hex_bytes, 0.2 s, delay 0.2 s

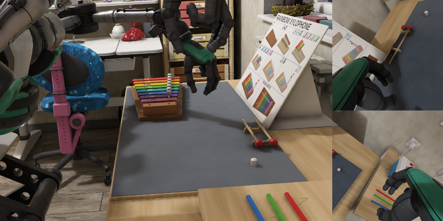R 41 104 680, 0 100 0, 100 0 5, 36, tips 15 21 124, 24 73 125, 6 72 125, -10 40 66, -21 39 60. L 80 302 1164, 0 100 1, -87 -1 49, 24, tips 15 -27 124, 23 -66 125, 7 -66 125, -10 -40 66, -21 -39 59. Camera 403, -2 29 96, 100 5 0

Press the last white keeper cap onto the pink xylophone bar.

8008008008008008009F980080080080080080080080080080080080080080080099059C805803802A46C1E800800800800800800800800800800800800800800800
